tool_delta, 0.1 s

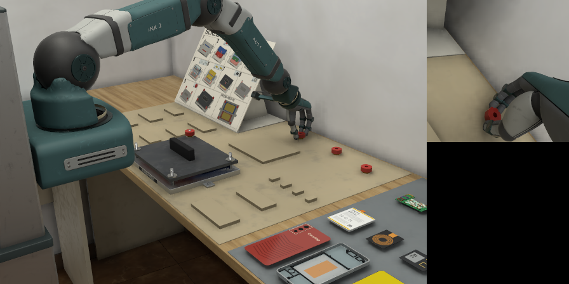R 240 550 1464, 8 99 8, 69 -12 71, 21, tips 15 29 124, 24 64 125, 7 65 126. Base. Camera 568, -1 36 93, 100 3 0

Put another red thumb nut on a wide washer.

R500504466500500500486t501511497i499496499m500494498 B500500500
